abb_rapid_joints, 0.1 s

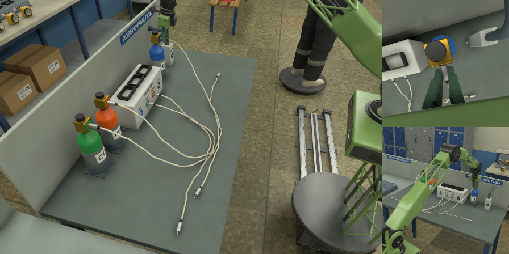R joints 0 49 72 2 50 -11, 1072 3 214, 18 3 -98, 17 -98 0, 13. Torso joints 663. Base. Camera 427 1042 797, 31 -65 -69, -90 -43 0
MoveAbsJ [0.2,48.8,71.5,2.2,49.6,-11.4], vmax, fine, tool0;
g_MoveTo 12.9;
Set_torso [662.9];
Set_base [0.0,0.0,0.0];

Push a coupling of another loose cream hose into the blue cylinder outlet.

MoveAbsJ [0.1,49.4,70.3,2.3,49.4,-11.4], vmax, fine, tool0;
g_MoveTo 0.0;
Set_base [0.0,0.2,0.0];
